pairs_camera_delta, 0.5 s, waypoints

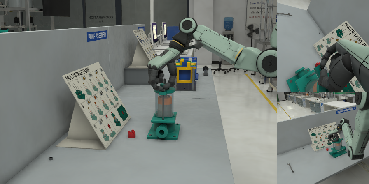R 92 -6 1349, 2 98 21, -94 9 -33, 0, tips 19 43 129, 28 67 132, 8 54 85, -13 50 75. Base. Camera 448, -1 -98 -20

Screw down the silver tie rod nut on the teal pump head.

position x=+0 y=+1 z=+0 grip=+3 thumb thumb_x=+5 thumb_y=-4 thumb_z=+0 index index_x=-4 index_y=+4 index_z=+0 middle middle_x=+0 middle_y=+0 middle_z=-1 ring ring_x=+0 ring_y=+0 ring_z=-1 | base forward=+0 left=+0 turn_left=+0.0
